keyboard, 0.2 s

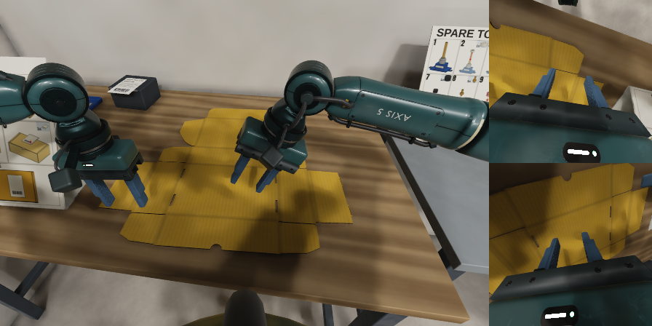R 7 335 320, -39 92 3, -92 -39 8, 43. L -221 344 283, 7 100 -1, -99 7 8, 56. Base. Head 0 42. Camera 415, 0 67 74, 100 0 0

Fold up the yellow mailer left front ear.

R> a18 f35 w2 j1 x40 L> a4 f29 w3 l1
